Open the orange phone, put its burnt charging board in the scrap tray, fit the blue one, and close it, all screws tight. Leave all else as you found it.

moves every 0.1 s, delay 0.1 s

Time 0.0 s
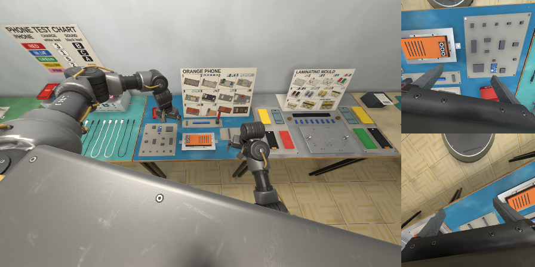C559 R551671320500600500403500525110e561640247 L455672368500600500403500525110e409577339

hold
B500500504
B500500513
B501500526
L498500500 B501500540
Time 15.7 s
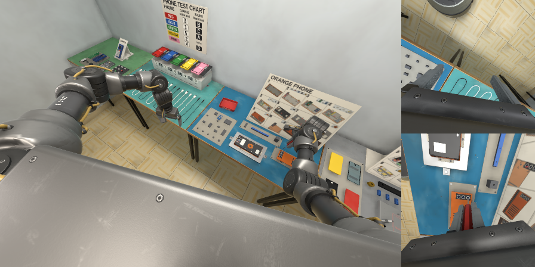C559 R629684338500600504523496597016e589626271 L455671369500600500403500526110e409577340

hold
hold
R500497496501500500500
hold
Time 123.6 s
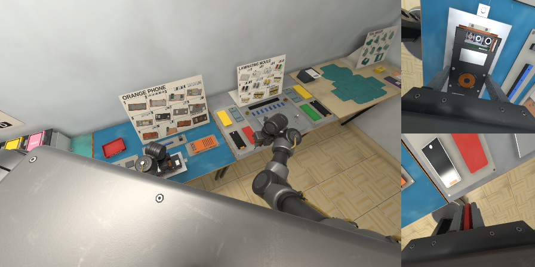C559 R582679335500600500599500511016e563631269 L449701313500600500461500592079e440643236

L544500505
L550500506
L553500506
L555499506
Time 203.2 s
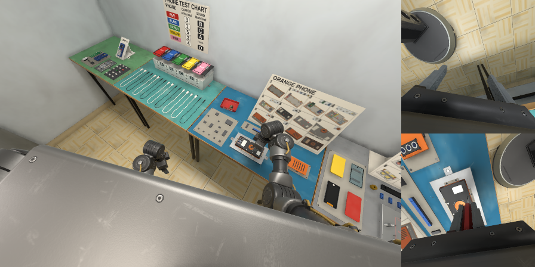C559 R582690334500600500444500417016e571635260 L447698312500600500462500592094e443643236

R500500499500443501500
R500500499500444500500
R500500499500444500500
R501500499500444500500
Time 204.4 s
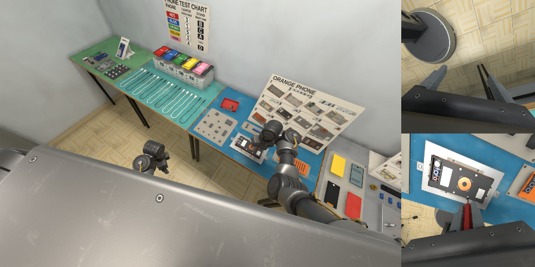C559 R583690334500600500600500499016e576631267 L447698312500600500462500592094e443643236

Re502501497
hold
hold
hold
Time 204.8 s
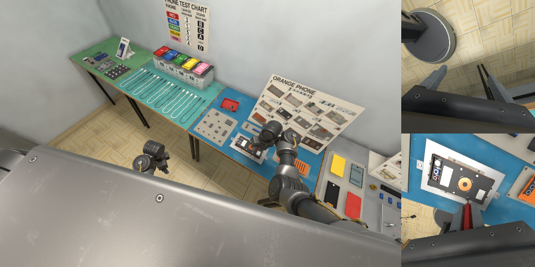C559 R583691334500600500600500500016e577631266 L447699313500600500462500592094e443643236

hold
R500502500500504500500
R500502500500522500500
R499502500500542500500
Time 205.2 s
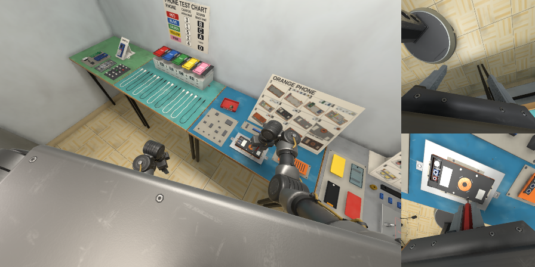C559 R583691334500600500600500495016e577631267 L447698313500600500462500592094e443643236

R499502500500553500500
R499502500500556501500
R500502500500556501500
R499502501500556500500
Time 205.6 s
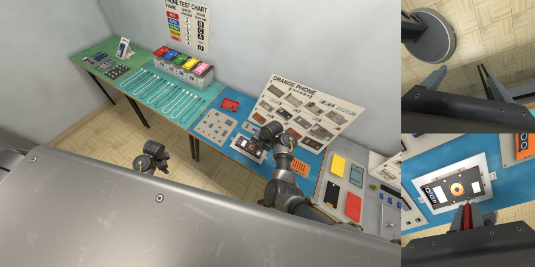C559 R583691334500600500570500428016e573634263 L447698313500600500462500592094e443643236

R500502501500556500500
R500502501500556500500
R500502501500556500500
R500502501500556500500
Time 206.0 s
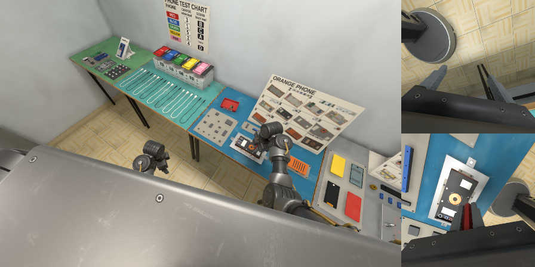C559 R582691335500600500497500400016e571635260 L447698313500600500462500592094e443643236

R501502500500556500500
R501502500500556500500
R501502500500556500500
R501502500500556500500
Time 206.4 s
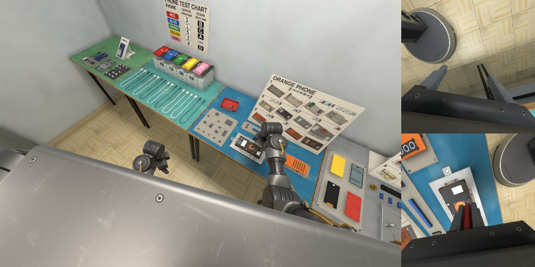C559 R582691335500600500427500432016e571636258 L447698313500600500462500592094e443643236

R501502500500557500500
R501502500500556501500
R501502499500556501500
R501502499500556500500
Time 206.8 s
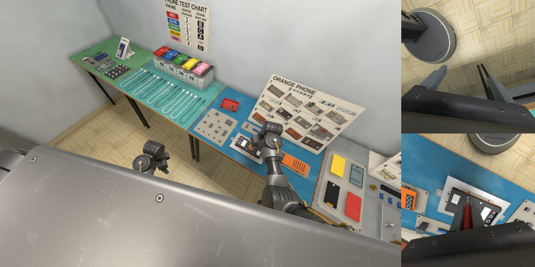C559 R583691335500600500400500506016e570636258 L447698313500600500462500592094e443643236

R501502499500556500500
R501502499500556500500
R500502499500556500500
R500502499500556501500
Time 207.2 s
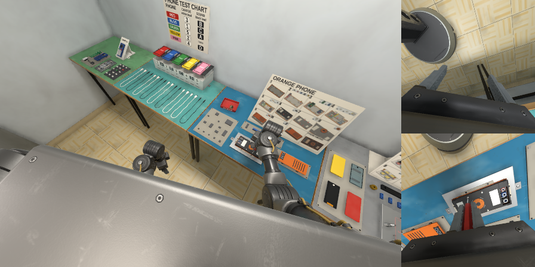C559 R583691335501600500435500576016e570635260 L447698313500600500462500592094e443643236

R500502499500556501500
R500502499500556500500
R500502499500556500500e493493515
R500502498500556501500
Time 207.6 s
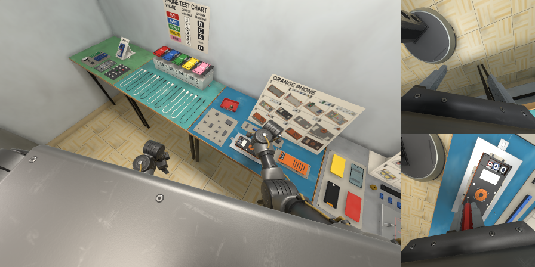C559 R583691334500600500509500600016e569633264 L447698313500600500462500592094e443643236

R499502498501556500500e492495511
R499502499500557500500e495498504
R499502499500556500500e498500499
R499502499501556501500e498502497
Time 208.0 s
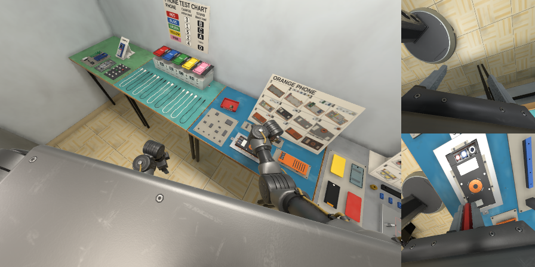C559 R583691334500600500578500563016e568631269 L447698313500600500462500592094e444643236

R499502499500556500500e499501498
R499501500500552500500e499500500
R499498500
R500495500500501500500
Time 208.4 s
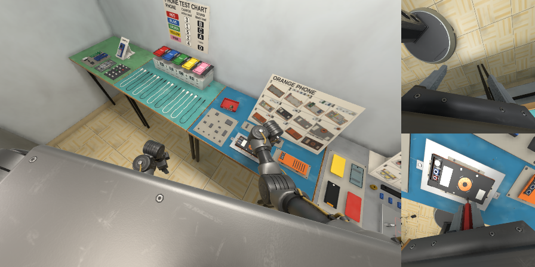C559 R583691334500600500600500494016e567631268 L447698312500600500462500592094e443643236

R501495500500473501500
R501497500500454500500
R501499500500446500500
R500500500500444500500
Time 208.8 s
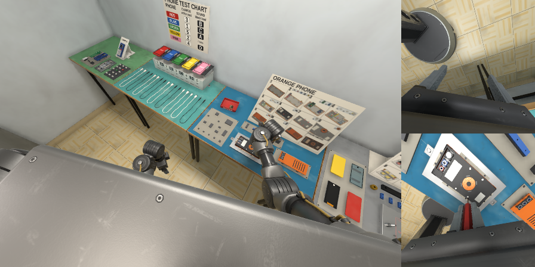C559 R583689334500600500592500538016e570632266 L447698312500600500462500592094e443643236

R501500500500444501500
R501500500500444501500
R501500501501444500500
R500500501501444500500
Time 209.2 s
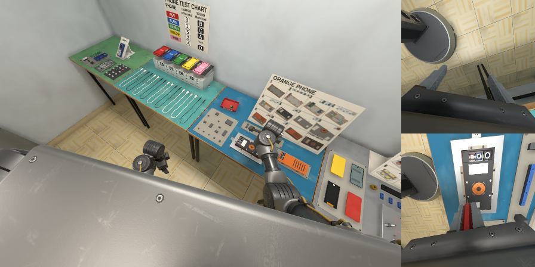C559 R583689334500600499534501594016e571635261 L447698312500600500462500592094e443643236

R500500501500444500500
R499499501500443500500
R499500501500444500500
R499500501500444501500
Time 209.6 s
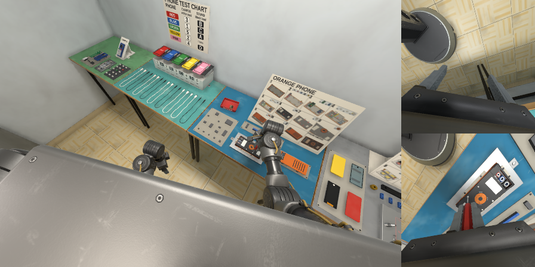C559 R583689334500600500454500589016e571636258 L447698312500600500462500592094e443643236

R500500501500443501500
R499500500500444500500
R499500500500444500500
R499500500500444500500
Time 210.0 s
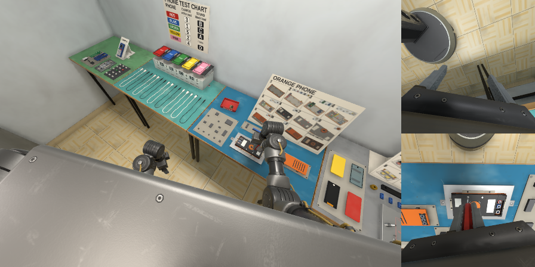C559 R583690335500600500403500526016e570636258 L447698312500600500462500592094e443643236

R499500500500444500500
R499500500500444500500
R499500500500443500500
R499500499500444500500
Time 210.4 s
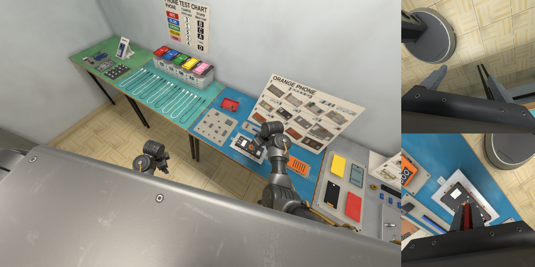C559 R582690335500600500415500447016e570636259 L447698312500600500462500592094e443643236

R499500499500444500500
R500499499500444500500
R500499499500444500500
R500500499499444500500
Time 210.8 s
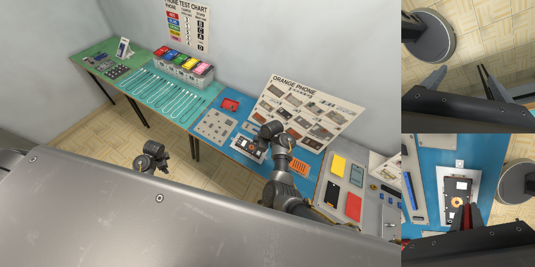C559 R582689334500600501482501402016e571635261 L447698312500600500462500592094e443643236

R500500499499444500500
R501500499500444500500
R501500499500444501500e506495507
R501500499500444501500e502498504
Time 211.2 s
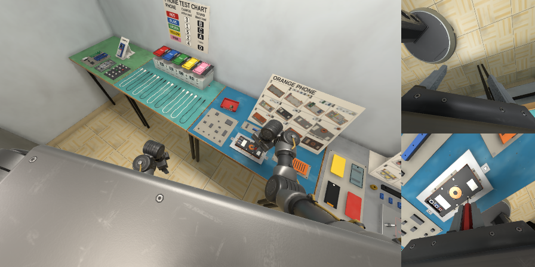C559 R582690334500600500561500421016e574632265 L447698312500600500462500592094e443643236

R500500499500444500500e501499502
R500500499500446500500e501500500
R501501500500460500500e501500499
R500503500500478500500
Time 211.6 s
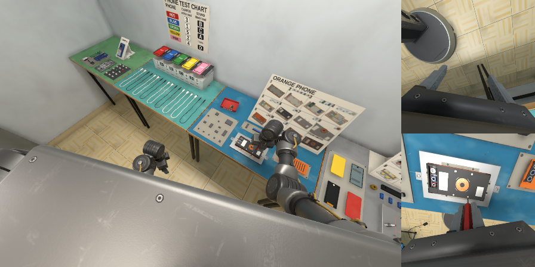C559 R583690334500600500599500487016e575631267 L447698312500600500462500592094e443643236

R500504500500490500500
R500504500
hold
hold
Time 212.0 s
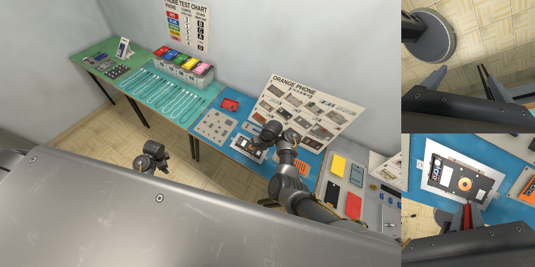C559 R583691334500600500600500500016e576631267 L447698313500600500462500592094e443643236

R499502500500523500500
R499502500500546500500
R499502500500556500500
R499502500500556501500
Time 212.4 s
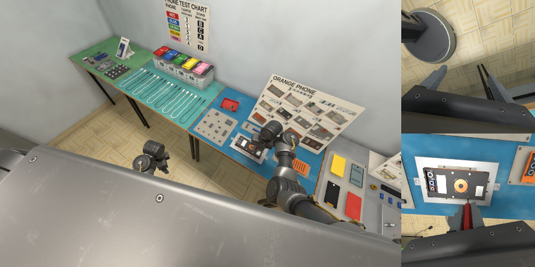C559 R583691334500600500592500460016e575632265 L447698313500600500462500592094e444643236

R499502500500557500500
R499502501500557500500
R500502501500557500500
R500502501500556500500
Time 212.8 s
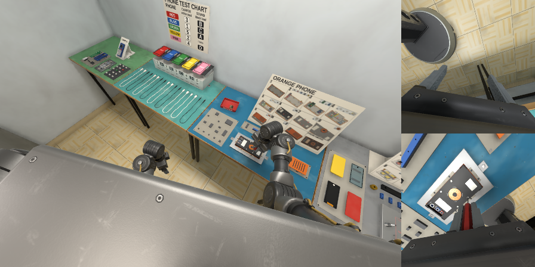C559 R582691334500600500534500406016e572635261 L447698313500600500462500592094e443643236

R500502501500557500500
R500502501500557501500
R501502500500557500500
R501502500500557500500
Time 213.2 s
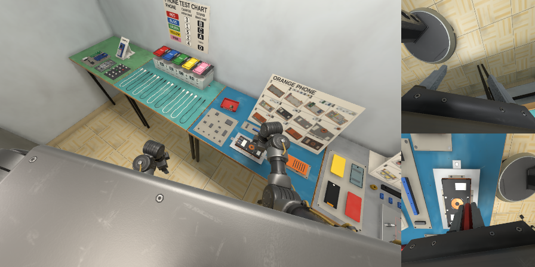C559 R582691335500600500455500411016e571636259 L447698313500600500462500592094e443643236

R501502500500557500500
R501502500500557500500
R501502500500557500500
R501502500500556500500
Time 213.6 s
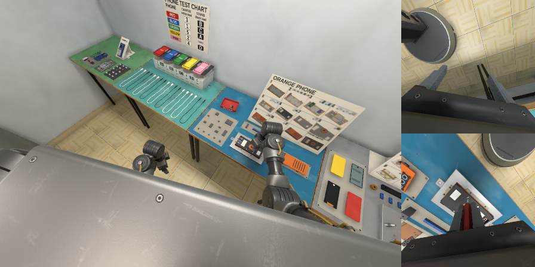C559 R583691335500600500404500471016e570636258 L447698313500600500462500592094e443643236

R501502499500557501500
R501502499500557501500
R501502499500558500500
R500502499500557500500
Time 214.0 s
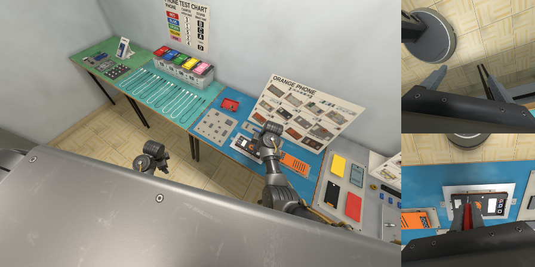C559 R583691335500600500413500550016e570636259 L447698313500600500462500592094e443643236

R500502499500557501500e496495511
R500503499500556501500
R500503498500557500500
R500503498500557500500
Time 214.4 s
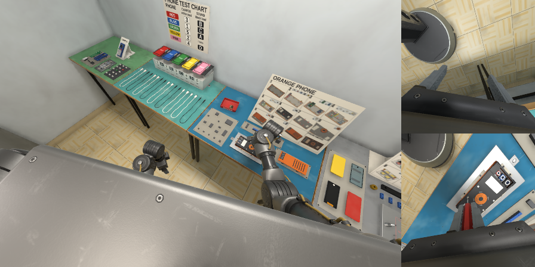C559 R583691335500600500477500597016e570634263 L447698313500600500462500592094e443643236

R500503498500556501500
R499503498500557501500
R499503499500557500500e493496506
R499503499500557500500e497500499
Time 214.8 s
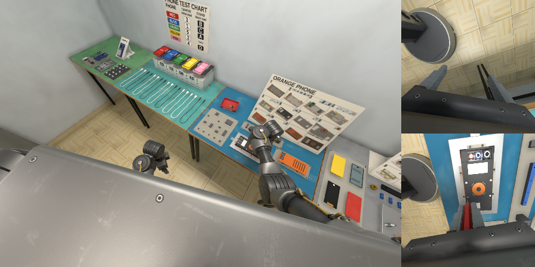C559 R583691334500600500555500583016e567631269 L447698313500600500462500592094e443643236

R499503499501556500500e498502496
R499503499500555500500e499502497
R499503499500544500500
R499503499500532500500e497500500
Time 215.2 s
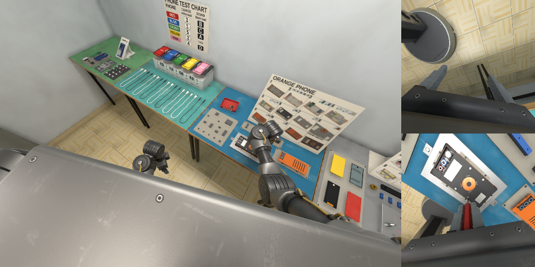C559 R583691334500600500598500521016e567631268 L447698313500600500462500592094e443643236

R499503500500522500500
R500503500500515501500e498501498
R500503500500511501500
R500503500500509501500
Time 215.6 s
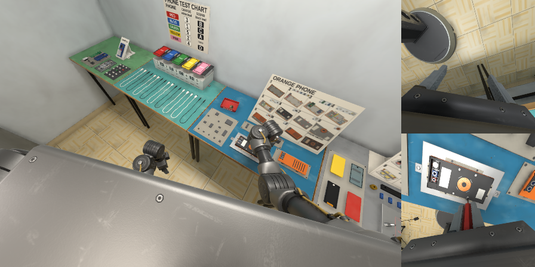C559 R583691334500600500600500493016e567631269 L447698313500600500462500592094e443643236

R500503500500508500500e499502498
R500500501500499500500e500500499
Re499500500
hold
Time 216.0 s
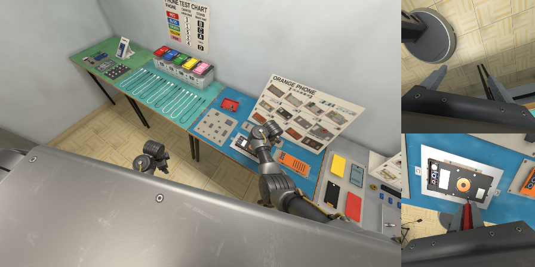C559 R583691334500600499600500490016e567631268 L447698312500600500462500592094e443643236

hold
hold
R501496500501498500500
R501492499501495500500
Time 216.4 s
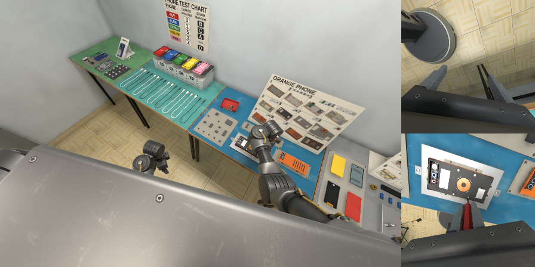C559 R583691334500600499600500490016e567631269 L447698313500600500462500592094e443643236

R500489499501496500500
R499489499e514502494
R500492499
R500495499
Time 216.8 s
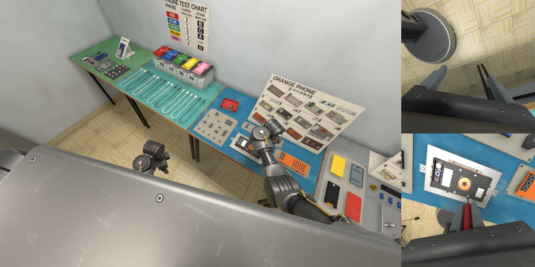C559 R583687334500600501600500495016e572632267 L447698312500600500462500592094e443643236

hold
hold
hold
hold
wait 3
